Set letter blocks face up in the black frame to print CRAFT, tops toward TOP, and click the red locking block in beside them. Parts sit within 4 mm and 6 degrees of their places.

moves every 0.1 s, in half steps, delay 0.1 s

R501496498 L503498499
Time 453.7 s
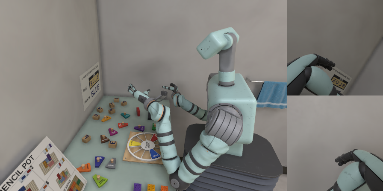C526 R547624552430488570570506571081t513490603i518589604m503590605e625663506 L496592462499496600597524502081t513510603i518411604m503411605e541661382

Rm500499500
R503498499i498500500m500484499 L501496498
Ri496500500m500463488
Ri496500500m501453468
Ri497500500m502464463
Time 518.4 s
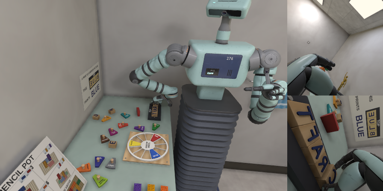C526 R528668559499586551401493511023t513515604i513564606m505538552e489599526 L594559384402496479479524595081t513510603i518411604m503411605e656625454

R495508496499500488500
R498506495501500494500
R499502497500500496500
R501500498
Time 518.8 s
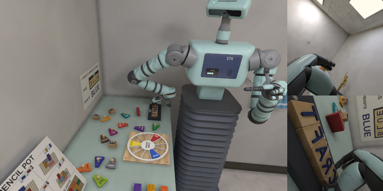C526 R527670558505586550401499511023t513515604i513564606m505538552e487599522 L594559383402496479479524595081t513510603i518411604m503411605e656625454

hold
hold
Rt501512498i501487497
Rt500504500i500495500
Rt500499500i500501500
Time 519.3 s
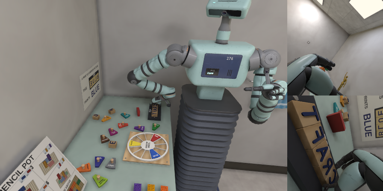C526 R527671558505586550401500511024t513515604i513564605m505538552e487599522 L594559384402496479479524595081t513510603i518411604m503411605e656625454

Rt500499500
R502494501t500499500i500502500
Rt500498500i500502500
R500494500t500495500i500505500m500500502
R500490500t500490500i500510500m500499505
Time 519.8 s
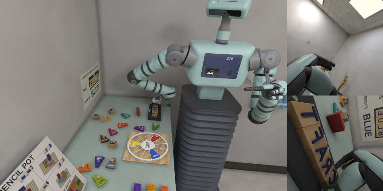C526 R527670558505586550401500511028t513512604i513567606m505538552e486598522 L594559383402496479479524595081t513510603i518411604m503411605e656625454

R502480501t500485500i500514500
R502470501499502502500m500500505
R498464499497504503500m500500505
R494460499493508501500
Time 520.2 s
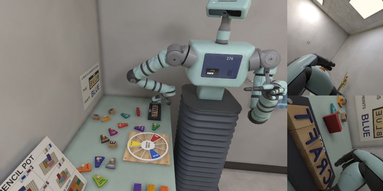C526 R527666558505587550401499512049t513498605i513581606m505537558e485595523 L594559383402496479479524595081t513510603i518411604m503411605e656625454

R488464501488514501500m500499503
R482470501483518504500
R478478501481522505500m500500501
R475486502478524506500
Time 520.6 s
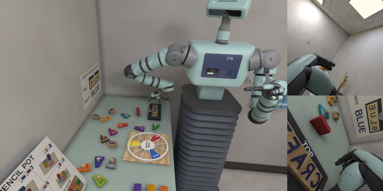C526 R523659558509592539403499523050t513496604i513582606m505536562e480586523 L594559383402496479479524595081t513510603i518411604m503411605e656625454

R475492502477526507500
R476496500476528509500
R477496499478526510500
R477496499479526513500
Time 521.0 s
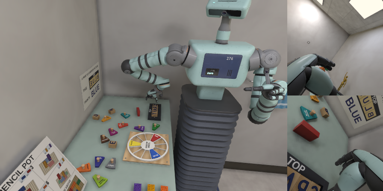C526 R517658557509597521410500543050t513496604i513582606m505537562e476579522 L594559383402496479479524595081t513510603i518411604m503411605e656625454

R477496497479526513500
R480496496479526513500
R481496494480526515500
R484496493480526515500
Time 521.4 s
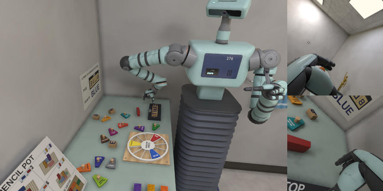C526 R511658556501600502422499562050t513496604i513582606m505537562e475575523 L594559383402496479479524595081t513510603i518411604m503411605e656625454

R484496491482526516500
R486498487484526517500
R487498485483526519500
R488498484485526520500
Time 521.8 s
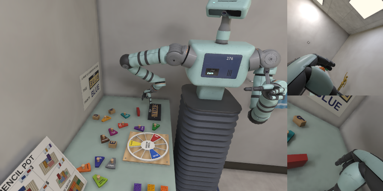C526 R508658553489599491434499575050t513496604i513582606m505537562e475573524 L594559383402496479479524595081t513510603i518411604m503411605e656625454

R491498481485526520500
R492498479487526520500
R494498480489526521500
R494500478489526521500
